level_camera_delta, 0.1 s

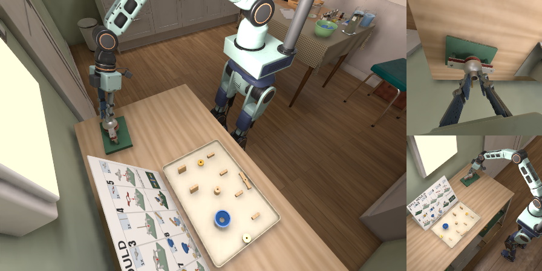R -369 564 509, -23 91 -35, 82 -1 -57, 23. Base. Camera 695, 2 80 60, 100 -3 0

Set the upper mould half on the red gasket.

R500508500500500500477 B500500500
